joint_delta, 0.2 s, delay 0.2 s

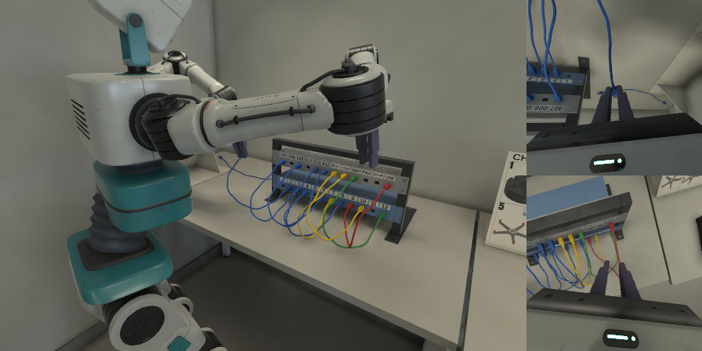R joints 110 58 -96 95 -89 90 -134, 534 -342 279, 25 -5 -97, -17 -99 0, 23. L joints 112 26 -112 119 -103 87 125, 459 148 194, 42 27 -87, -54 84 0, 13. Torso joints 339. Base. Camera -152 -754 530, 58 73 -36, 78 -62 0

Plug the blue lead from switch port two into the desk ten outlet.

R500500500501500500500500 L521344572418570514480487 B500500500
